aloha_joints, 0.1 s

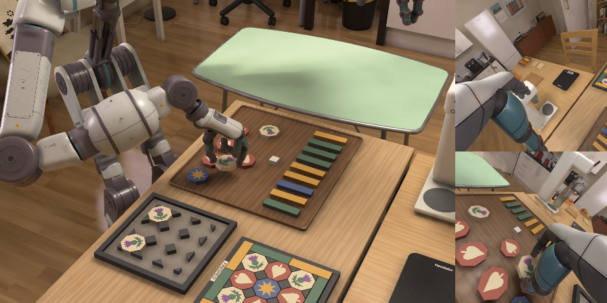R joints 57 38 -61 131 29 -75 33, 503 19 65, 0 1 -100, 75 66 1, 34, tips 21 20 153, 21 94 155, 9 55 79. L joints 93 49 -31 106 58 -105 33, 740 325 499, 0 0 -100, -100 0 0, 119, tips 22 14 152, 30 -130 154, 6 -130 154. Torso joints 465. Camera 1594 -889 1135, -62 52 -59, 65 76 -1
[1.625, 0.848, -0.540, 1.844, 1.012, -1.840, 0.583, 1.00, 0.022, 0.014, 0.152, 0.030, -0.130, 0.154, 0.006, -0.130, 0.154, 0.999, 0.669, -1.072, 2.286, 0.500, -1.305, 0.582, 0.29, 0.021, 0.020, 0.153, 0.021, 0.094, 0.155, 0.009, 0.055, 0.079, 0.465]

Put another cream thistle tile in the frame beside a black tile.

[1.625, 0.847, -0.540, 1.844, 1.012, -1.841, 0.583, 1.00, 0.022, 0.014, 0.152, 0.030, -0.130, 0.154, 0.006, -0.130, 0.154, 0.988, 0.743, -1.010, 2.263, 0.536, -1.264, 0.589, 0.16, 0.022, 0.030, 0.152, 0.023, 0.085, 0.154, 0.009, 0.055, 0.079, 0.465]
